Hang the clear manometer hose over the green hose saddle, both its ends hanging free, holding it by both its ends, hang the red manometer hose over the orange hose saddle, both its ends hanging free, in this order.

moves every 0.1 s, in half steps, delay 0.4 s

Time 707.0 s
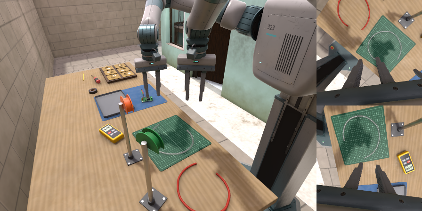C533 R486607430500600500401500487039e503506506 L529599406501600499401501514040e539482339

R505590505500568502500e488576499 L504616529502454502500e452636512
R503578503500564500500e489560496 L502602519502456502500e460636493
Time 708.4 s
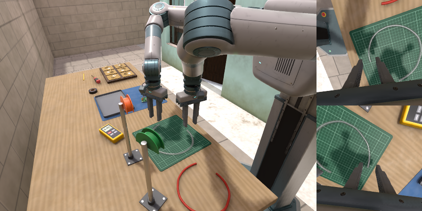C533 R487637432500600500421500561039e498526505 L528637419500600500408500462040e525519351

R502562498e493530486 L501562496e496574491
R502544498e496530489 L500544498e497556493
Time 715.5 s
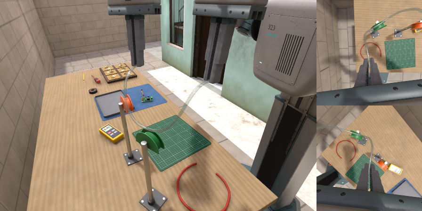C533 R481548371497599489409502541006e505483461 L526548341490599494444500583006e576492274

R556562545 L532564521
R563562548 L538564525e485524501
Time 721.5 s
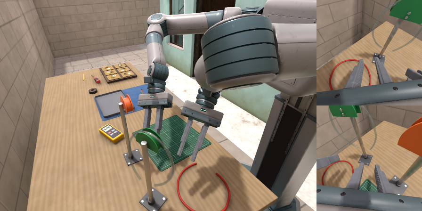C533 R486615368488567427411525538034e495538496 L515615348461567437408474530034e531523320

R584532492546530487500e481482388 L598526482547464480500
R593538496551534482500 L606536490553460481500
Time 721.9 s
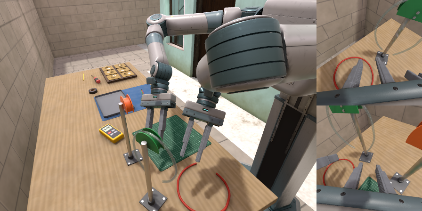C533 R491617367486575436415524546040e494538490 L521616346470575441405477519040e534524312

R594554508551536474500e502494359 L596558519558456488500e589564382
R588554511550536470500e511510372 L582562528559456494500
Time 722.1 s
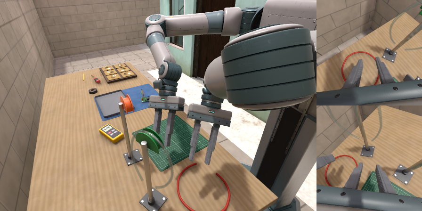C533 R499620367484584448420520557040e493536480 L530618345481585451402481505040e539526302

R581554511548534469500e514518390 L564562534558458496500
R565550512538528474500e513530419 L541558536551462499500
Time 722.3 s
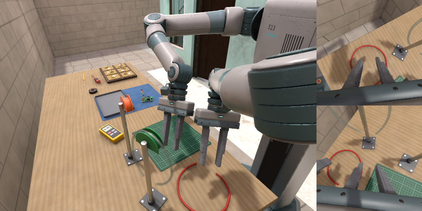C533 R507624367485592463428515568040e492535468 L538623346490593463402486490040e545531292

R549546511527522479500 L521550533543470501500
R529530508515512487500 L507532524528480502500
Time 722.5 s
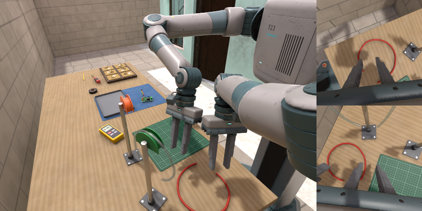C533 R514629368489597478437510577040e493535457 L546628348496598479404491475040e553536282

R513516507 L503516515
hold
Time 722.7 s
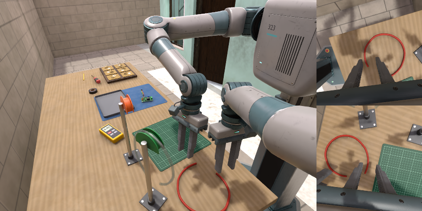C533 R520634369496600492445505584040e494537449 L550633351498600494407496463040e561542274

hold
hold
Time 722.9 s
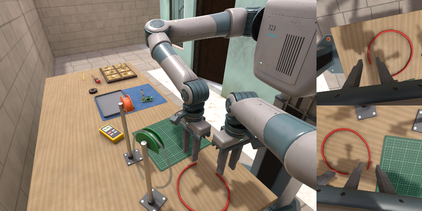C533 R523637369500600498450502586040e495540445 L551637353498600504410500456040e567547270

hold
hold
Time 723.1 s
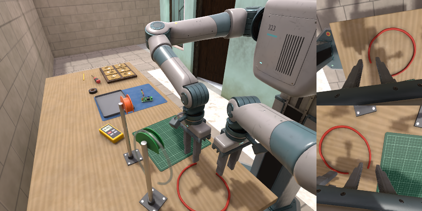C533 R524638369501600499450502587040e495540445 L551638353497600506411500454040e568548270

hold
R501498504 L499498506
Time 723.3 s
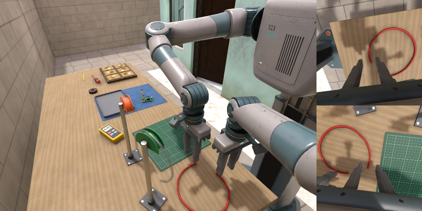C533 R524638370501600499450502587040e495540445 L551638353497600506411500454040e568548269

R501498506
L499500506
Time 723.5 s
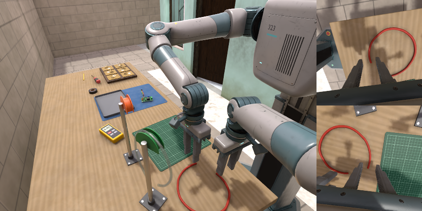C533 R524638369501600499450502586040e495540445 L551638353497600506411500454040e568548269

R499498504
hold
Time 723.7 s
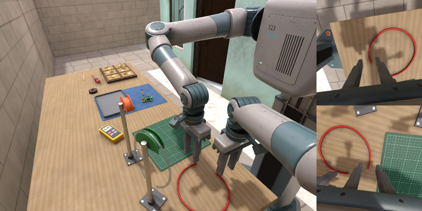C533 R524638369501600498450502586040e495540445 L551638353497600506411501454040e568548269

L502498502
hold
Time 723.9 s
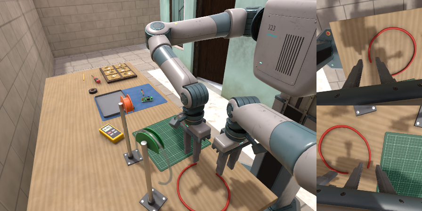C533 R524638370501600498450502586040e495540445 L551638354497600506411500455040e568548270

hold
hold
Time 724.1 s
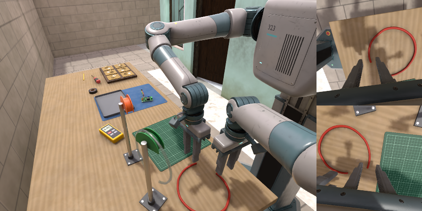C533 R523638370501600498450502586040e495540446 L551638354497600506411501455040e568548270

hold
hold
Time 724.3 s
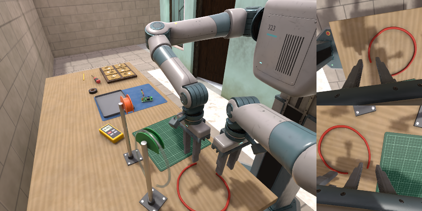C533 R523638370501600498450502586040e495540446 L551638354497600506411501454040e568548270

hold
hold
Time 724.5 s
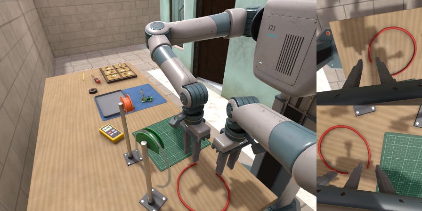C533 R523638370501600498450502586040e495540446 L551638354497600506411500455040e568548270

hold
hold
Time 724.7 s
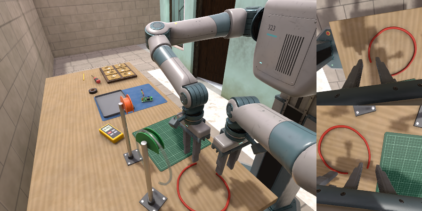C533 R523638370501600498450502586040e495540446 L551638354497600506411500455040e568548270

hold
hold
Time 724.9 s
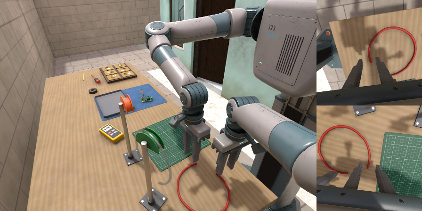C533 R523638370501600498450502587040e495540446 L551638354497600506411500455040e568548270

hold
R504526501500502500492 L500526502500500500492
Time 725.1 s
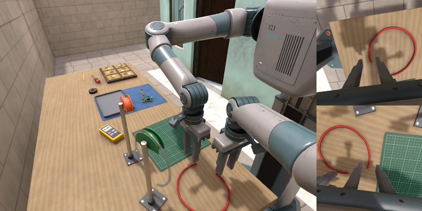C533 R523638370501600498450502587040e495540446 L551638354497600506411500455040e568548270

R506552499500502500486 L497552503500502502486
R506568499 L497568503
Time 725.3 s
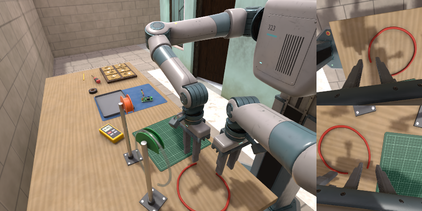C533 R523638370501600498450502586040e495540446 L551638354497600506411500455040e568548270

R502562500 L499562506
R502546502 L499546506500500500500
R502530502 L501530504
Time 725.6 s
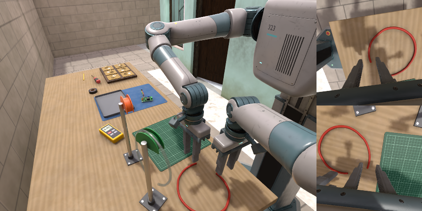C533 R524640370501600499450502587026e496543445 L550640354497600506411501454026e568551270

R504516501 L502516502
R502506500 L502506502
